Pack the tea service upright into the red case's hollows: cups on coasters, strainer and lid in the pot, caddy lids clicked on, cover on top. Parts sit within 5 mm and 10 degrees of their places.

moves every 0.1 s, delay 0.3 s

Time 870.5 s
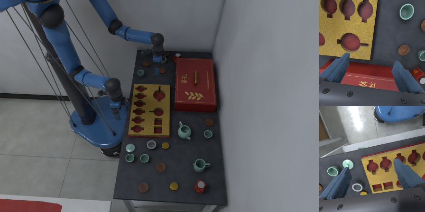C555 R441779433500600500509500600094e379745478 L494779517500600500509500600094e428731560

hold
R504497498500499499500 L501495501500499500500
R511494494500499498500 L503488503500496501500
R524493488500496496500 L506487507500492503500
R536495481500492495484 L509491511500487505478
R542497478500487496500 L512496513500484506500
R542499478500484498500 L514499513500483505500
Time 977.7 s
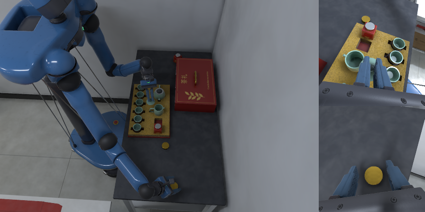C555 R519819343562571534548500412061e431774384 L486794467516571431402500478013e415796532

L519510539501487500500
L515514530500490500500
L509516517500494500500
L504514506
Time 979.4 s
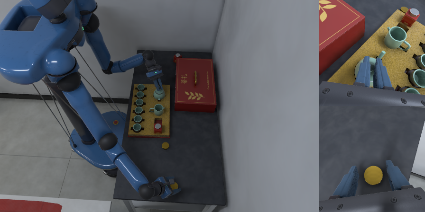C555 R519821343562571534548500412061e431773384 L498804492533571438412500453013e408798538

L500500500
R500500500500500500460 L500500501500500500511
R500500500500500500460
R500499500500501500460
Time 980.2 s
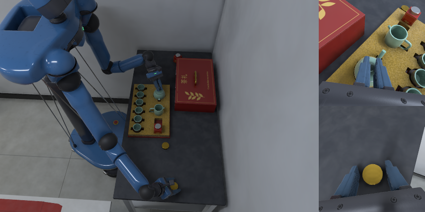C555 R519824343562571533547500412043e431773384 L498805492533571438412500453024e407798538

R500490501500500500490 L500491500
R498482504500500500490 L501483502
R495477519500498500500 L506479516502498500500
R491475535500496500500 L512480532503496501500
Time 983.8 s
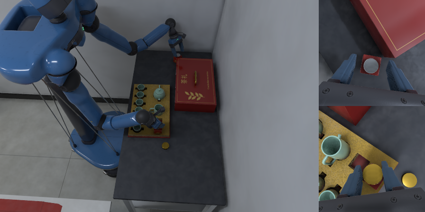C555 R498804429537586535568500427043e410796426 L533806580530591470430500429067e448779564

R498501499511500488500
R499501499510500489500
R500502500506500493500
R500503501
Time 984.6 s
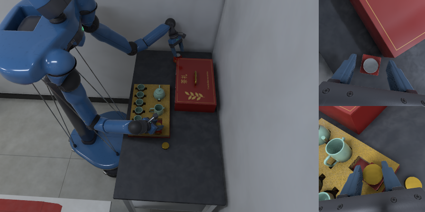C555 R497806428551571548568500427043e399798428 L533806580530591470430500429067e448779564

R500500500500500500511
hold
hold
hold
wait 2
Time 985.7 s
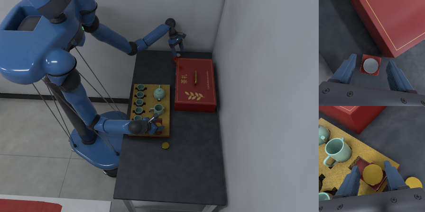C555 R497806428551571548569500427054e400798427 L533806580530591470430500429067e448779564

R499494499
R500496499
hold
hold
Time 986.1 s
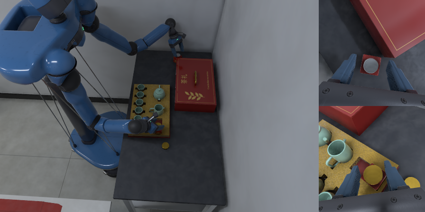C555 R496803427551571548568500427054e401798427 L533806580530591470430500429067e448779564

R499500501500500500474
hold
R500499500
hold
hold
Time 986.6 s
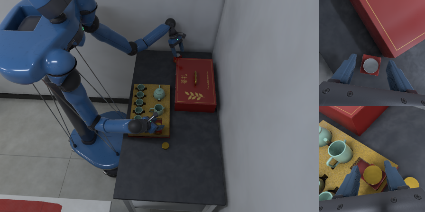C555 R496803428551571548568500427054e401798427 L533806580530591470430500429067e448779564

hold
R500501500
R500503500
R499505500
R499505500
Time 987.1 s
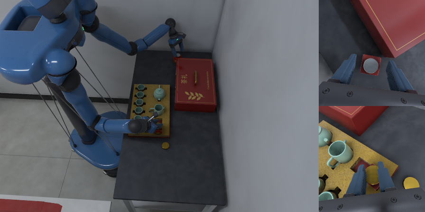C555 R497803427551571548568500427028e401798427 L533806580530591470430500429067e448779564

R500506500
R500508500
R500511500
R500513500
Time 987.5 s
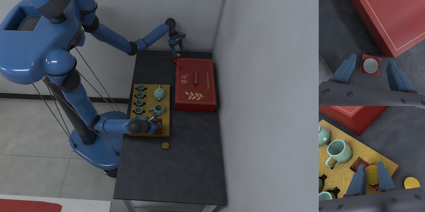C555 R497804427552571548568500427028e400798427 L533806580530591470430500429067e448779564

R500514500
R501501499500500501500
R501501499
hold
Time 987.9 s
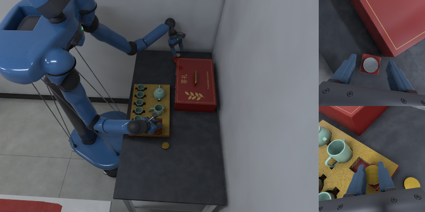C555 R496804427553569549568499427028e400798427 L533806580530591470430500429067e448779564

hold
hold
hold
R499499500499500501500
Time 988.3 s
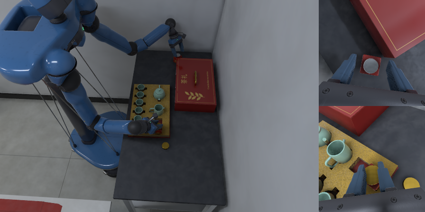C555 R497804427553570549568500427028e400798427 L533806580530591470430500429067e448779564

R500496500499500501526
R500496500
hold
hold
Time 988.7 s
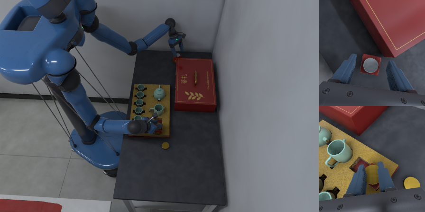C555 R496804427552571548568499427028e400798427 L533806580530591470430500429067e448779564

hold
hold
hold
R500506500
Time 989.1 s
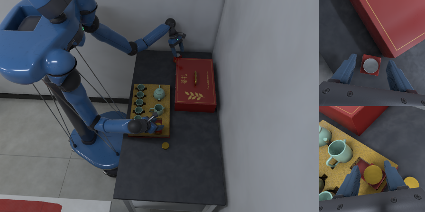C555 R496803427552571548568499427054e400798427 L533806580530591470430500429067e448779564

R500511500500500500460
R500508500500500500460
R500502500500500500460
R500500500500500500460
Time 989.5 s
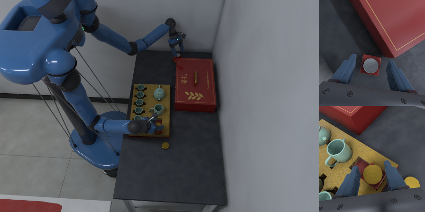C555 R496806427552571548568500427054e399798428 L533806580530591470430500429067e448779564

R500500500500500500490
R500500500500500500490
R500500500500500500490
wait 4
R500497500
R500494500501500501500
hold
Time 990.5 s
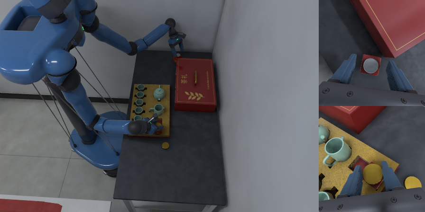C555 R497806427552571548568499427043e399798428 L533806580530591470430500429067e448779564

hold
R499499500
hold
hold
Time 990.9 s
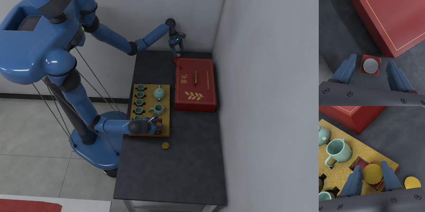C555 R497805427551571549568501427043e400798427 L533806580530591470430500429067e448779564

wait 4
L499503500500501500500
L499508500500502500500
L499512500500502500500
L500515500
L500515500
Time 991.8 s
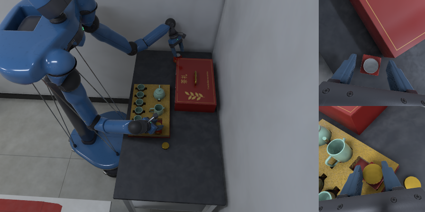C555 R496805427551571549568501427043e400798427 L533807580530591470429500430067e447779564

R500500501 L500512500
R500502501 L500508500
R500504500 L500506500
R499503500
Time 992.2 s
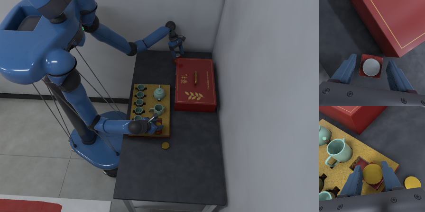C555 R496805427551571549568501427043e400798427 L533813580529591470428500431067e446780563

hold
R500500500
R500500500500500499511 L499500500500500500460
L499500500500500500460
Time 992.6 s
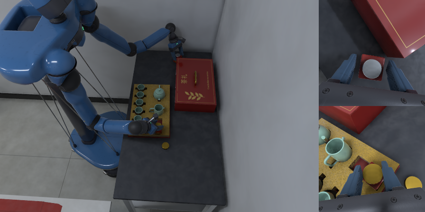C555 R496806427551571549568501427043e399798427 L533816580529591470428500431067e446780563

R500500500500500500500 L500500500500500500460
hold
hold
L500499500500500500460
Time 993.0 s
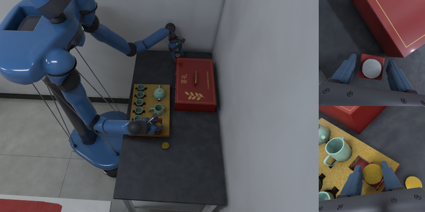C555 R496806427552570549568500427043e399798428 L533816580529591470428500431067e446780563

L500499500500500500490
L500499500500500500490
R500498500 L500498500500500500490
R500490500 L500490500
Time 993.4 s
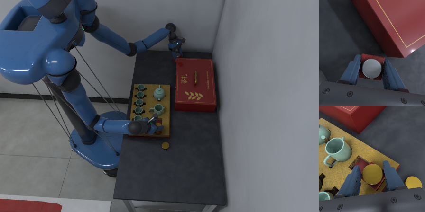C555 R496806428552571549569500427054e399798428 L533816580529591470428500431047e446780563

R504482500 L500480499
R520481501499501501500 L500467497
R537484502498501502500 L502457494500501500500
R546493503497502503500 L503453492
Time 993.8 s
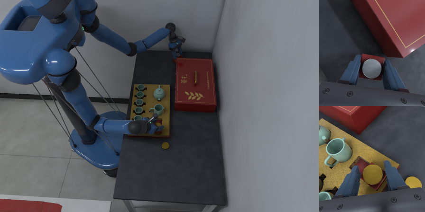C555 R497804428552571549568500427054e400798427 L533814580529591470428500431047e446780563

R550502503497502504508 L504456487500501500500
R551507503497502503500 L507471472500503500500
R551508503497502502500 L510486457499505500500
R550508503497503503500 L511494450499505500500
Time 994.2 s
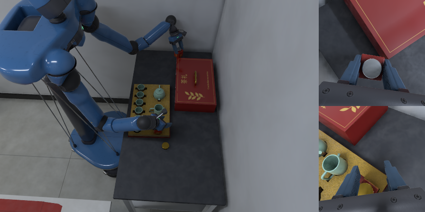C555 R511798429550573546567500426054e415795423 L534797578529591470428500431047e451776564

R550508502497503503500 L509496449500505500500
R550510503497502502500 L507497449500505500500
R548513503498502502500 L505497449500505500500
R540516502498502502500 L503496449500505500500
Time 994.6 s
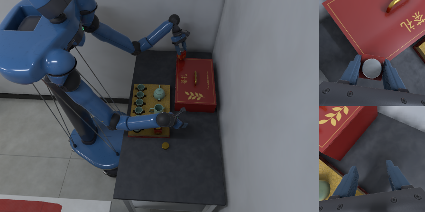C555 R536802431547578541565501424062e438784422 L538788558527591468423500436047e456774556

R530517501498502502500 L501496449499505500500
R516517500 L498496449499505500500
R505514499 L496496449500506500500
R500508499 L494496449500506500500
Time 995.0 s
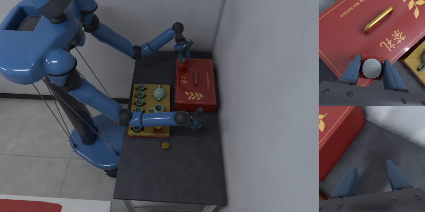C555 R554807432545581537563501422062e450775422 L541787538524591466419500442047e458774548

L492496449500505500500
L490496450500505499500
L489497450499505500500
R500500500 L487497451499505500500
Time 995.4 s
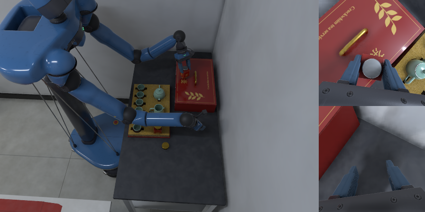C555 R559813432544582536562501422062e454772422 L539786512521591464414500449047e458774535

L485497453500505500500
L485500459500504500500
L487502468499504500500
L492506481
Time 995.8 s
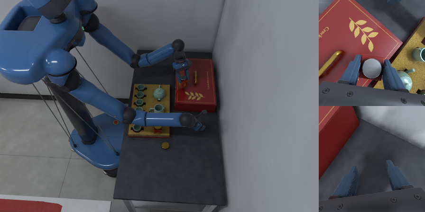C555 R559813432545582536562501422062e454772422 L534785490519591462410500456047e457774525

L497508492500501500500
L498506498
L499502500
hold
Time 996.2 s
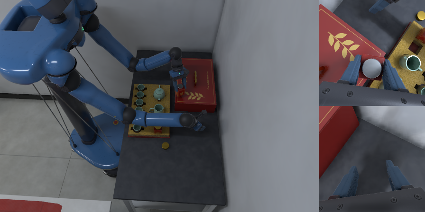C555 R559813432545582536562501422062e454772422 L529787478517591461408500460047e455775521

hold
hold
hold
L500499501
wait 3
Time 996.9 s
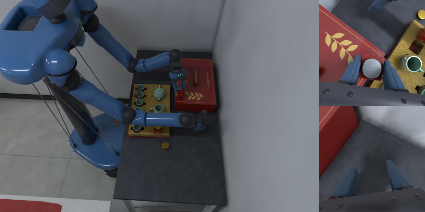C555 R559813432545582536562501422062e454772422 L529788477517591461408500461047e454776521

B499502496
B495510485
B490520470
B485529456
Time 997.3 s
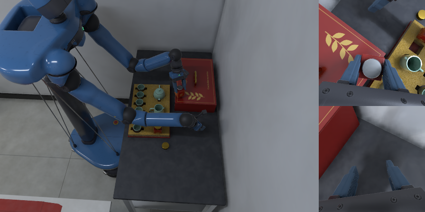C555 R558813432545582536562501421062e453772422 L529788477516591461408500461047e454775521

B482537445
B480543437
B480545433
B480544433
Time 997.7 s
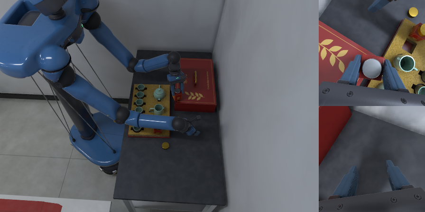C555 R548814422548582531553501415062e444772424 L523788471512591460404500471047e454775522

B481541437
B484536445
B487528456
B491518470
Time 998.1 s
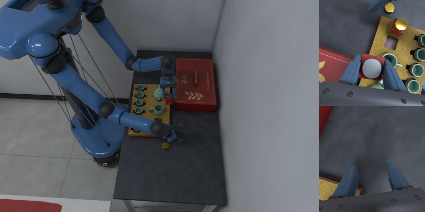C555 R521813408554582519533501406062e418772433 L508788461503591458400500493047e452775526

B495508487
hold
hold
hold
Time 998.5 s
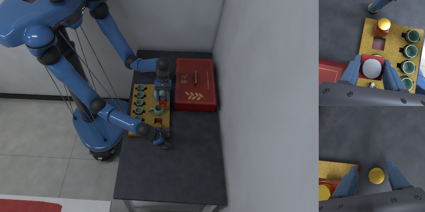C555 R509813404556582514524500403062e410772438 L501787458499591458400500503047e452775528

hold
hold
L498494496
L495492489
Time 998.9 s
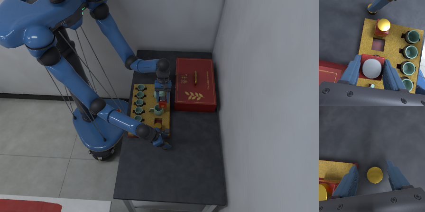C555 R509813403556582514524501403062e410772438 L502788456499591458400500503047e451775527

L491500476
L488511467
L488524469
L490533477
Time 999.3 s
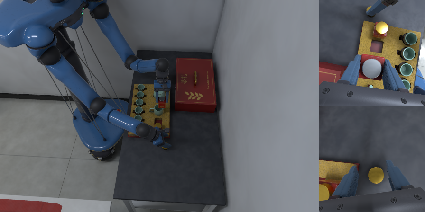C555 R509813404556582514524500403062e410772438 L500786454499591458400500502047e452774526

L493534485499500500500
L496530491
L498523496
L499515499
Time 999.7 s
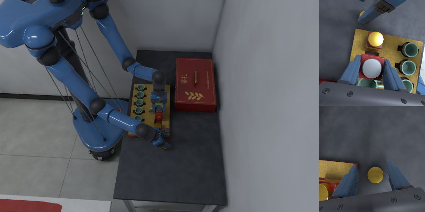C555 R509813403556582514524501403062e410772438 L496797441499591458400500503047e448774521

L499507500
hold
hold
hold
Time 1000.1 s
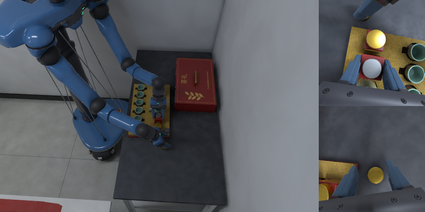C555 R509813403556582514524501403062e410772438 L495807439499591458400500503047e446775522

R499505499 L500501500
R497510498500501500500 L500502499500499500500
R497515498 L500504499
R498517499 L500506499
R499516500 L500510500
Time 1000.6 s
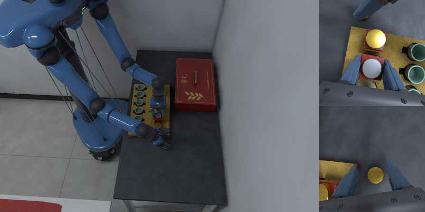C555 R509815403556582514524500403062e409773438 L495807439499591458400500502047e446776522

R500514500 L500512500
R500510500 L500510501
R500506500 L500505501
hold
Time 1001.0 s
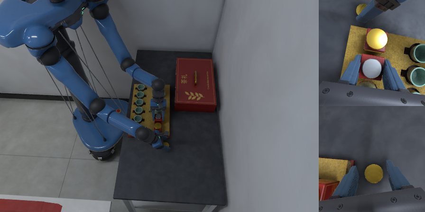C555 R508821403556582514523501403062e409773438 L495810438499591458400500502047e445776523

hold
R500500500500500500460 L499500500500500500510
R500500500500500500460 L499500500500500500508
R500499500500500500460
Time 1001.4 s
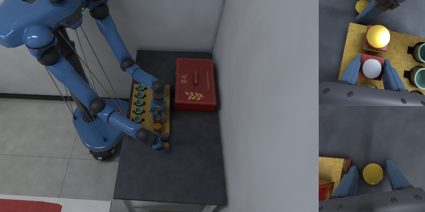C555 R508824402556582514523501403062e409773438 L495813439499591458400500502047e445777523

hold
R499500500500500500460 L500499500
R499500501500500500490
R500498501500500500490 L500498500
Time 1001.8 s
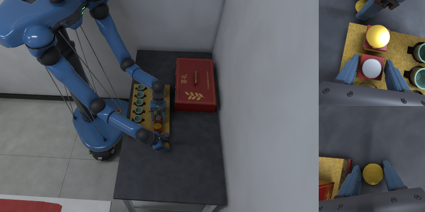C555 R508825402556582514523501403043e409773438 L495813439499591458400500502055e445777523

R500491501500500500490 L500491500
R499481502 L501482501
R497469510500498500500 L505471506
R495459518500496500500 L510465513498500500500
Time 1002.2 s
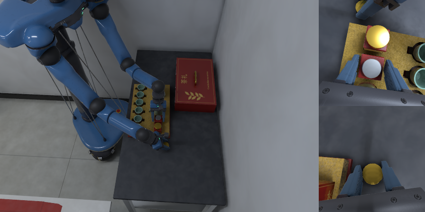C555 R508823403556582514523501403043e409773439 L495812439499591458400500502055e445776523

R494455523500496500500 L519471524497501500500
R493457528500495500500 L527481534496501500485
R491468536500493500500 L531487537495501500500
R489479543501491500500 L532490537495501500500
